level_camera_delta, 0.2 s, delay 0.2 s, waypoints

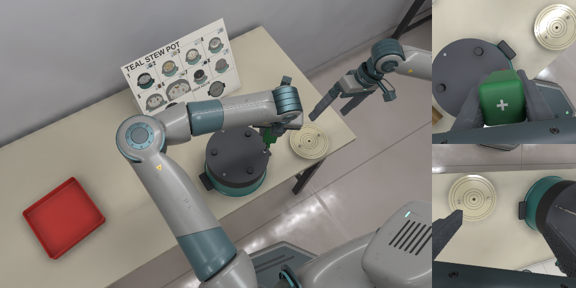R 361 959 555, -32 94 -12, -88 -34 -33, 128. L 165 944 481, 2 98 21, 100 -1 -7, 42. Base. Camera 1227, 0 91 42, 100 0 0

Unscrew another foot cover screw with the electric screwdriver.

R499501501500499499500 L499508500499499501490 B500500500
